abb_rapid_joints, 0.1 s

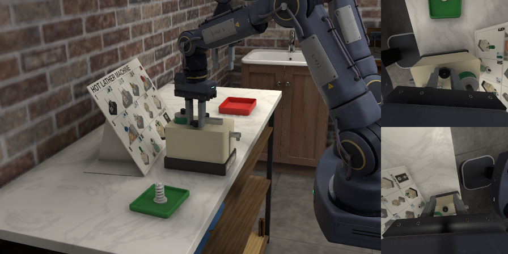R joints -23 24 -7 73 -17 88 116, 490 -165 274, 0 -1 -100, -99 14 0, 41. L joints -41 44 -26 76 -1 70 98, 515 36 153, 0 0 -100, 98 -22 0, 26. Torso joints 511. Base. Camera 132 1123 555, 32 -88 -34, -94 -34 -3
T_ROB_R: MoveAbsJ [-22.6,24.5,-7.1,73.5,-16.7,87.9,115.6], vmax, fine, tool0;
T_ROB_R: g_MoveTo 41.4;
T_ROB_L: MoveAbsJ [-40.9,44.0,-25.8,76.1,-1.5,70.1,98.4], vmax, fine, tool0;
T_ROB_L: g_MoveTo 25.9;
Set_torso [511.0];
Set_base [0.0,0.0,0.0];

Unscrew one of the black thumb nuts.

T_ROB_L: MoveAbsJ [-44.9,45.6,-33.0,76.0,4.0,70.4,124.8], vmax, fine, tool0;
T_ROB_L: g_MoveTo 20.0;
Set_base [0.1,0.0,0.0];
